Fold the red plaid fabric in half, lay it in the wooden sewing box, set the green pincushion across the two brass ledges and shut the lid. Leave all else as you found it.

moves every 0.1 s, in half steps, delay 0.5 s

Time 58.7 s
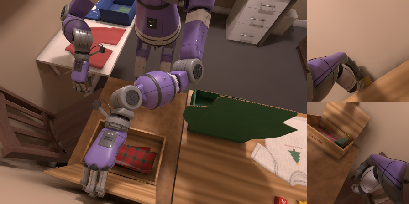C561 R426657355498600493476493403022t515528624i521565625m504565625r488566622e396628446 L466609252482571432518571569019t515470624i521436626m504436626r488435622e535615347

L511502545508500498500i500503499m499503498
L514502548510500498500i500504499m499504498
L514504548510500498500i500505498m500505498
L513506544510500498500
L510504535507498496500t500504500i500501499m500501499r500497500e515506504
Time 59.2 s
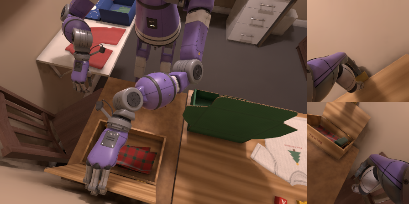C561 R426657355498600493476493403022t515528624i521565625m504565625r488566622e396627446 L466612254482571432518571568022t515470624i521433626m504433626r488435622e537618349

L505496519508498498500i500499500m500499500
L500484502508500498500t500504500i499498500m500498500
L496480484506500499500i499498500m500498501
L494488475504500499500i500498501m500498501
L492506477
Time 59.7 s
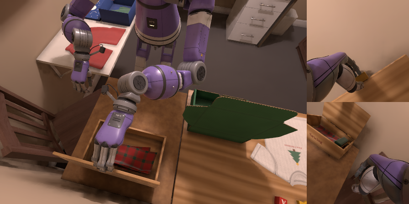C561 R426657355498600493476493403022t515528624i521565625m504565625r488566622e396628446 L470611267482575436519566572020t515470624i521435625m504435625r488435622e542622351

L496520484502500500500t500497500i501501500m500502500r500504500
L503526503500500500500t500495500i500505500m500505500r500505500
L506524523496500501500t500495500i500505500
L510520543494500501500t500498500i500501500m500501500
L516518558492500502500t500494499i500503499m500501499
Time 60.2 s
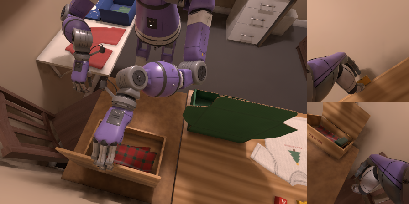C561 R426657355498600493476493403022t515528624i521565625m504565625r488566622e396627446 L470608267484578440520562576027t515475624i520433625m504433625r488432622e541619349

L519522569488500503500m500502499r500502499e541546540
L521528577484500504500e544550547
L519538580484500504500t500498499e543554557
L519548578484500504500t500503501i500499501m500499501r500499500e541554566
L518554572483500504500e540548571
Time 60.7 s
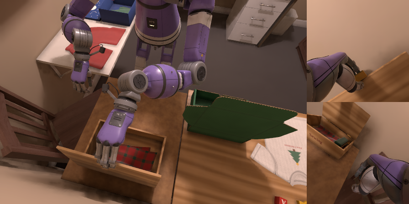C561 R426657355498600493476493403022t515528624i521565625m504565625r488566622e396627446 L470614269484577439520563575018t515470624i521437625m504437625r488436622e543623352

L517562568483500504500e538542573
L517568562483500504500
L513570554484500504500t500501500
L511570545486500503500
L509560535486500503500e517514545
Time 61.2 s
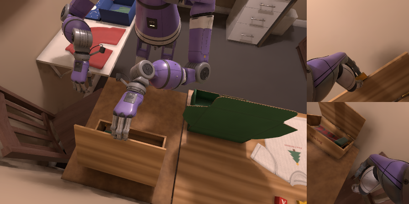C561 R426657355498600493476493403022t515528624i521565625m504565625r488566622e396627446 L476622289481568429517573566012t515465623i521438625m504438625r488438621e554637366

L507554527490500502500e514508532
L505546519492500502500t500498500e508506523
L504546516492500502500
L503544514490500502500
L503544512492500502500t500498499
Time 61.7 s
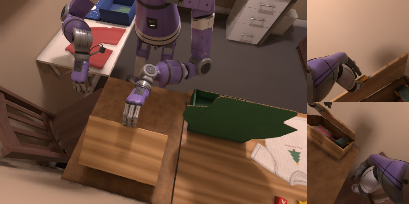C561 R426657355498600493476493403022t515528624i521565625m504565625r488566622e396627446 L480639304479556420514583554017t515470625i521438626m504437625r488437621e563646385

L502544510492500502500
L504544507492500502500
L501546506492500502500
L501542504492500502500t499498500
L500536502494500501500
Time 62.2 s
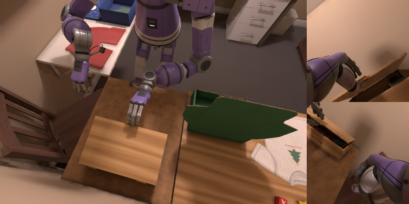C561 R426657355498600493476493403022t515528624i521565625m504565625r488566622e396627446 L481651310477548415512588546017t515470625i521438626m504437625r488437621e565648392

L500524502496500501500t500499500
Lt500501500
hold
Li500502499m501502499
L500504502t500503500i500499499m501499499r500497500
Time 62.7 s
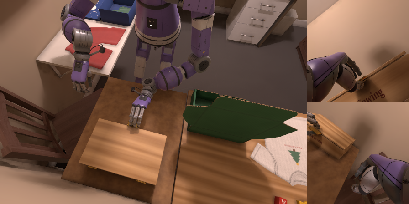C561 R426657355498600493476493403022t515528624i521565625m504565625r488566622e396627446 L482663312476541412511591539016t515469624i521438626m504437625r488437621e563649393

L505504513t501505500i500496499m500497499r500495500
L509502529m500497499
L514498540504498499500i500497500m500498500
L519492545508498498500t500501500i500499500
L531482544514500497500
L541474543519500495500i500501500e559488533
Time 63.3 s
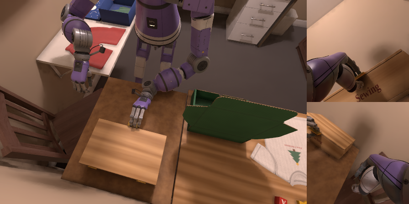C561 R426657355498600493476493403022t515528624i521565625m504565625r488566622e396627446 L482666312476538411510592537018t514469624i521436626m504435625r488436621e562649393

L545468542523500494500
L542468539523500494500
L537472532521500495500
L526482522516498496500
L515490511
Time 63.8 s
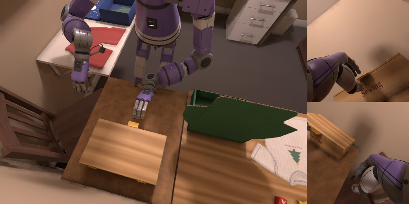C561 R426657355498600493476493403022t515528624i521565625m504565625r488566622e396627446 L486664322477544413511590543026t515473624i521432625m504432625r487432621e570649400

hold
L500500500500500498500
hold
hold
hold
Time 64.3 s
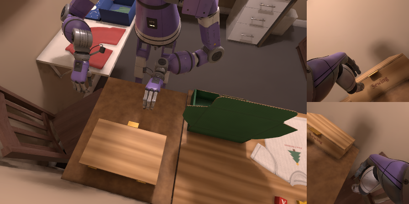C561 R426657355498600493476493403022t515528624i521565625m504565625r488566622e396627446 L497658332480562424515579560026t515473624i521433625m504432625r487432621e582645407

hold
hold
hold
hold
hold
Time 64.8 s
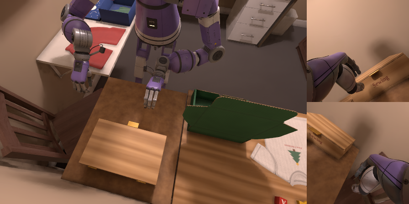C561 R426657355498600493476493403022t515528624i521565625m504565625r488566622e396627446 L497657332481562424516578560026t515473624i521433625m504432625r487432621e583645408

hold
hold
hold
hold
hold
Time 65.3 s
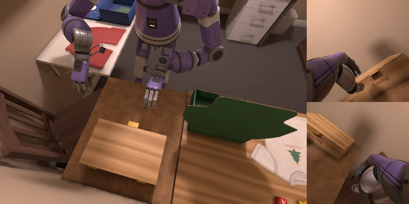C561 R426657355498600493476493403022t515528624i521565625m504565625r488566622e396627446 L497657332481562424516578560026t515473624i521433625m504432625r487432621e583645408

done
